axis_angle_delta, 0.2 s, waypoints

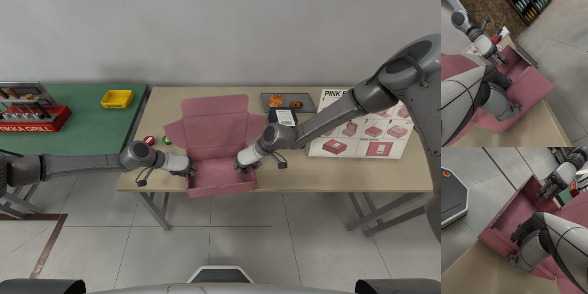R 543 -118 52, 19 -18 -96, -11 97 -21, 18, tips 16 33 133, 25 67 134, 7 68 132, -11 47 61. L 520 133 47, 20 -16 -97, -4 99 -17, 5, tips 17 -40 133, 25 -62 134, 7 -61 134, -11 -47 60. Base. Head 0 52. Camera 131 0 732, 61 0 -79, 0 -100 0

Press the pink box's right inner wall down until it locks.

right position: 0.1 0.2 0.0; rotation: -0.59 0.19 0.79 0.6; gripper: 0.0; thumb: 0.0 2.4 -0.8; index: -0.1 -0.8 -0.2; middle: 0.0 -0.5 -0.1; ring: 0.0 0.0 0.0
left position: -0.1 -0.1 -0.2; rotation: -0.49 0.73 -0.48 0.2; gripper: 0.0; thumb: 0.1 -1.0 -0.4; index: -0.1 0.4 -0.2; middle: 0.0 0.3 -0.2; ring: 0.1 0.0 0.1
base: 0.0 0.0 0.0
